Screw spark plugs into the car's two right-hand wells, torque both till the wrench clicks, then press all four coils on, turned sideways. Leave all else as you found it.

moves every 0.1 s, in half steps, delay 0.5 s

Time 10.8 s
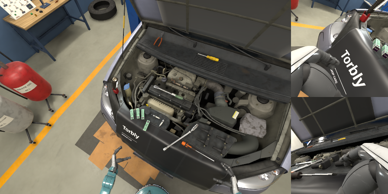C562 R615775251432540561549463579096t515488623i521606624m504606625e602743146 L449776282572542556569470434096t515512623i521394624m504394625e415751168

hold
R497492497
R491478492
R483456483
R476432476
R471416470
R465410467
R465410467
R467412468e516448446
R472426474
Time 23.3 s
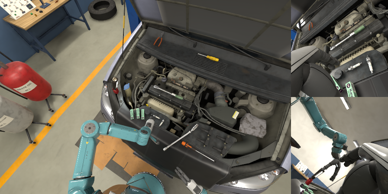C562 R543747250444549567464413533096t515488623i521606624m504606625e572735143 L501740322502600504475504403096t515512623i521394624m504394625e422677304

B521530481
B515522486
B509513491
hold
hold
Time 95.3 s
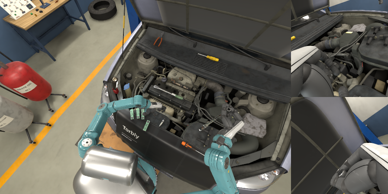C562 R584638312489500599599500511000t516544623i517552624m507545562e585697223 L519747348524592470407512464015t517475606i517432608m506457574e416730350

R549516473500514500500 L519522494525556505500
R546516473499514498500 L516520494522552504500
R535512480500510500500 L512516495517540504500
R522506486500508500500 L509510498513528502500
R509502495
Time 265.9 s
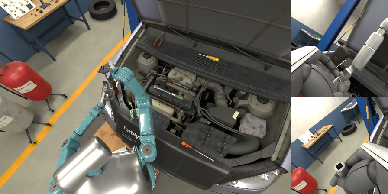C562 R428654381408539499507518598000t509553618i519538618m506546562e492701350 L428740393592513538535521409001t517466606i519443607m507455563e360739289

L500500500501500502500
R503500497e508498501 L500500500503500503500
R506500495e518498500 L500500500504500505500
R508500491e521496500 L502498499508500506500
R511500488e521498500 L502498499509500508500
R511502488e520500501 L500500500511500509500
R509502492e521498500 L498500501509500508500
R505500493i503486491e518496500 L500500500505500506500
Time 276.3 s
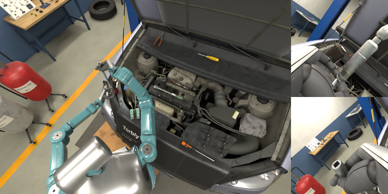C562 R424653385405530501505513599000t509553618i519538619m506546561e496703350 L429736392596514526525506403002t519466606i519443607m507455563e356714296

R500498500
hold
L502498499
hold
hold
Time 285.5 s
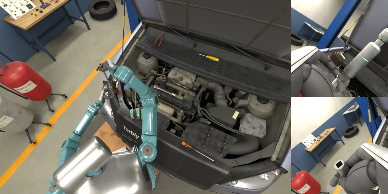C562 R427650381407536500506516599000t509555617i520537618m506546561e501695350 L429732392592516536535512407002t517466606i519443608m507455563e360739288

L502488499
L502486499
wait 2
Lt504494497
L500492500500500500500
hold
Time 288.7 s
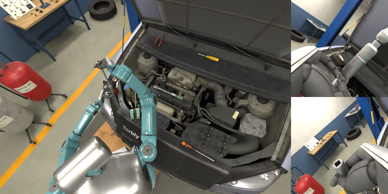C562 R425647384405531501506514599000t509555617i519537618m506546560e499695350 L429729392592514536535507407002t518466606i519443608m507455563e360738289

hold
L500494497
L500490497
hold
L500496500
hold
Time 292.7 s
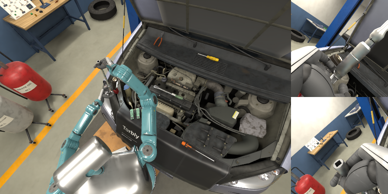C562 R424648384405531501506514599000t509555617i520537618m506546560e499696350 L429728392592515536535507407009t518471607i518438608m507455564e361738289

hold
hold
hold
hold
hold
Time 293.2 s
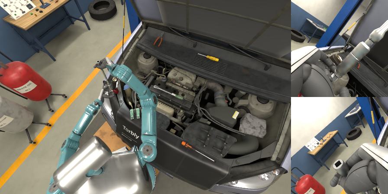C562 R424648384405531501506514599000t509555617i520537618m506546560e499696350 L429728392592515536535507407018t518476607i517430608m507456572e361738289

R514498504503504500500 L495500497
R532496512505510503500 L489500494
R557494522507518508500 L481498490
R576492529508526509500 L474496488
R589492531509530511500 L468496488
R593494533508532509500i502488493 L467496486
R594500535508532506500 L468492488502500499500
R594506532507530505500 L471488488
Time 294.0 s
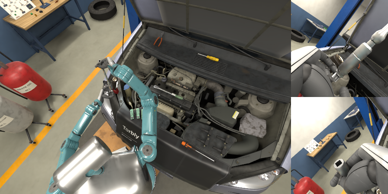C562 R427647386405530505509513599000t509555617i520537618m506546561e501697350 L427728391592515536535507407017t518476607i517430608m507457574e359738288

R596514530503530503500i503486490 L478480490500500500500
R594516529501528502500 L483476493
R594518529500528500500e554514479 L495474494500502503500
R594520529500528500500i502489493e554512477 L503476495
R594520529500530500500e553512475 L519480494500504506500
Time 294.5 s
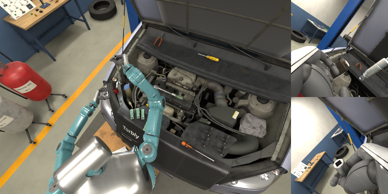C562 R450646395407521532534508594000t509555617i519538619m506546561e514702348 L420727388592514536535507407017t518476607i517430608m507457574e352738285

R594520529500530500500e544512477 L530482495498506507500
R594518529502530499500e537514478 L534486497497506508500
R593520530502528499500i502488492e537512476 L534488497498506510500
R592522529500528500500e539510474 L536488495498506510500
R592526529500528500500 L536488495498506510500
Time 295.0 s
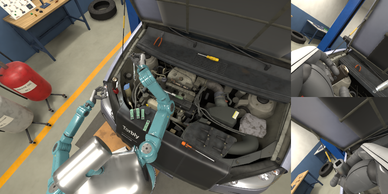C562 R476651404419519555557507582000t509555617i520537618m506546560e528707344 L416721386592515535535507406017t518476607i517430608m507457574e349736284

R589532529500526500500 L534488497498506510500
R587536530500524500500 L534488497498506510500
R586542528500524500500 L534488494497506508500
R586544528500524500500e530512471 L536486495497506508500
R584546530502524499500 L534488497498506510500
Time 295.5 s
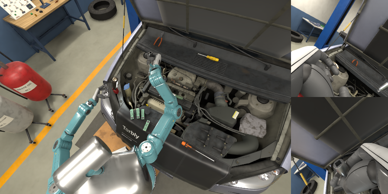C562 R501656413435519574576507564000t509554617i520537618m506546561e539710337 L425717385592523530529508405017t518476607i517430608m507457574e352731288

R583546528502524499500 L536488495498506510500
R583546528500524500500 L536488495498506510500
R583546528500524500500 L536486495498506510500
R579552527500522500500e508512488 L534488497498506510500
R572558525500522500500e506512489 L534488497497506508500
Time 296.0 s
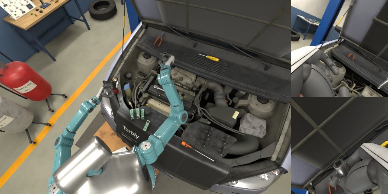C562 R525667422453519586588508546000t509554617i520537618m506546560e547714330 L434715384592531524523507403017t518476607i517430608m507457574e356727293

R557564522502520499500 L533488495498504507500
R540570518502516499500 L530488495499504508500
R525560510500510500500 L523492496498504507500e514476509
R515540505500508500500 L516494497498504504500e505476506
R506518500
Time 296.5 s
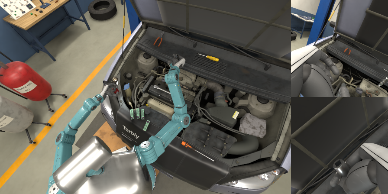C562 R548680430472519594596508527000t509554617i520537618m506546561e551718325 L444712383590540519517507402017t518476607i517430608m507457574e361720297

L502498499
hold
R500498500
R500498500
hold
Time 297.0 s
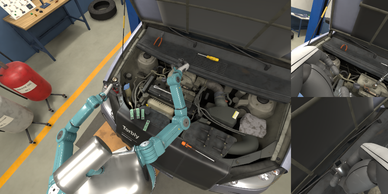C562 R559695434484519597599507514000t509554617i520537618m506546561e551723323 L451710382588546514513506401017t518476607i517430608m507457574e365715300

hold
hold
hold
hold
hold
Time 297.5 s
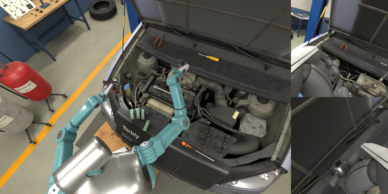C562 R559696434485519597599507514000t509554617i520537618m506546561e550724323 L451709382588546514512506401017t518476607i517430608m507457574e365714300

hold
hold
hold
hold
hold
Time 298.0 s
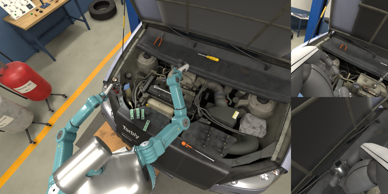C562 R559696434485519597599507514000t509554617i520537618m506546561e550724323 L451709382588546514512506401017t518476607i517430608m507457574e365714300

hold
hold
hold
hold
hold
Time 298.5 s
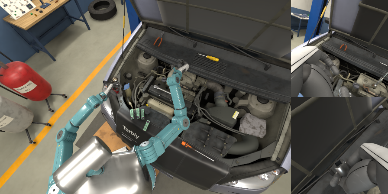C562 R559696434485519597599507514000t509554617i520537618m506546561e550724323 L451709382588546514512506401017t518476607i517430608m507457574e365714300

hold
hold
hold
hold
hold
hold
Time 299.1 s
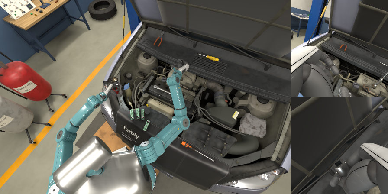C562 R559696434485519597599507514000t509555617i520537618m506546561e550724323 L451709382588546514512506401017t518476607i517430608m507457574e365714300

hold
hold
hold
hold
hold
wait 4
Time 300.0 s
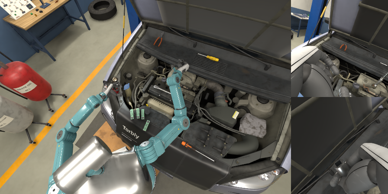C562 R559696434485519597599507514000t509555617i520537618m506546561e550724323 L451709382588546514512506401017t518476607i517430608m507457574e365714300

hold
hold
hold
hold
hold
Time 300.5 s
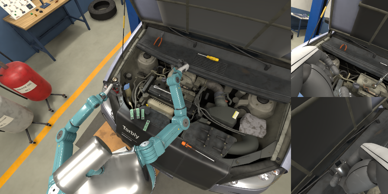C562 R559696434485519597599507514000t509555617i520537618m506546561e550724323 L451709382588546514512506401017t518476607i517430608m507457574e365714300

R499498498498500501500t509520488i501493496
R499498498494500502500t508514493i500499500
R500500500490500504500t507510496i499503502
R502500499486500505500t507508497i499504502
R500500497484500506500t507506498i499504502
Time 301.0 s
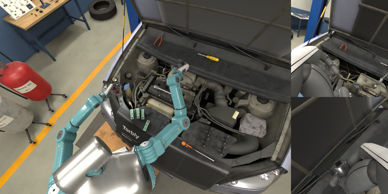C562 R559696434485519597599507514000t509555617i520537618m506546561e550724323 L451709382588546514512506401017t518476607i517430608m507457574e365714300

R499498498484500506500t507505498i499504502
R499498498483500507500t507503499i499505502
R499498498484500506500t507502500
R499498498487500503500
R499500498491500502500t507501500
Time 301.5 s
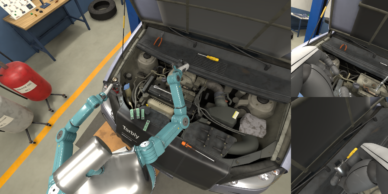C562 R559697434484526595598512513000t509553618i519541620m506546561e550722325 L451709382588546514512506401017t518476607i517430608m507457574e365714300

Ri499505503
R500500500498500501500
Rt506501501
hold
hold
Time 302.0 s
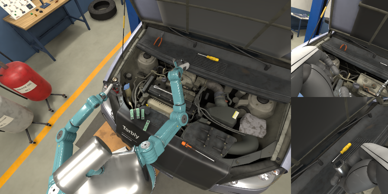C562 R559697434483538591598519511000t509553619i519541620m506546562e547718328 L451709382588546514512506401017t518476607i517430608m507457574e365714300

hold
hold
hold
hold
hold
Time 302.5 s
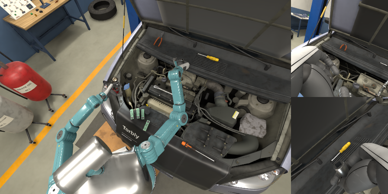C562 R559697434482539591597520511000t508552619i519542621m506545562e547718329 L451709382588546514512506401017t518476607i517430608m507457574e365714300

hold
hold
hold
hold
Rt506500500i499503501
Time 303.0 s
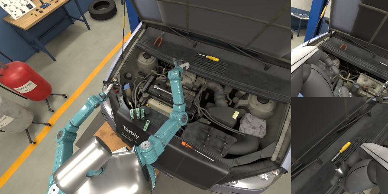C562 R559697434482538591597520511000t508552619i519542621m506545562e547718329 L451709382588546514512506401017t518476607i517430608m507457574e365714300

hold
hold
hold
hold
hold
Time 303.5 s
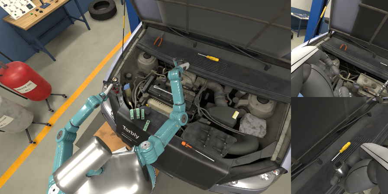C562 R559697434482538591597520511000t508552619i519542621m506545562e547718329 L451709382588546514512506401017t518476607i517430608m507457574e365714300

hold
hold
hold
hold
hold
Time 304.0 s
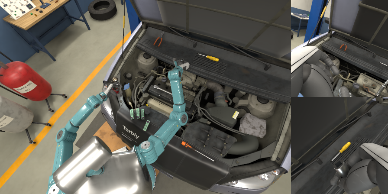C562 R559697434482538591597520511000t508552619i519541620m506545562e547718329 L451709382588546514512506401017t518476607i517430608m507457574e365714300

hold
hold
hold
hold
hold
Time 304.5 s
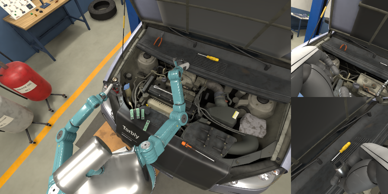C562 R559697434482538591597520511000t508552619i519541620m506545562e547718329 L451709382588546514512506401017t518476607i517430608m507457574e365714300

hold
hold
hold
hold
hold
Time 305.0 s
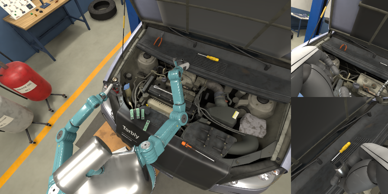C562 R559697434482538591597520511000t508552619i519541620m506545562e547718329 L451709382588546514512506401017t518476607i517430608m507457574e365714300

hold
hold
hold
hold
hold
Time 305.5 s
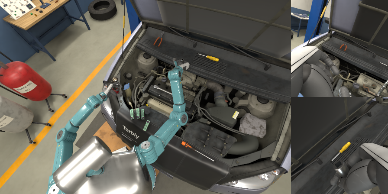C562 R559697434482538591597520511000t508552619i519541620m506545562e547718329 L451709382588546514512506401017t518476607i517430608m507457574e365714300

R500504497
R500514497
R500526500 L500500500
R500536500
R499544498e514514483
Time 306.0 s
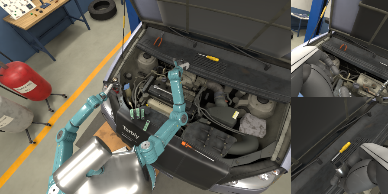C562 R559697434482538591597520511000t508552619i519541620m506545562e547718329 L451709382588546514512506401017t518476607i517430608m507457574e365714300

R500546497
R500544497t506500501i499503501
R499540498
R499532498
R500520500
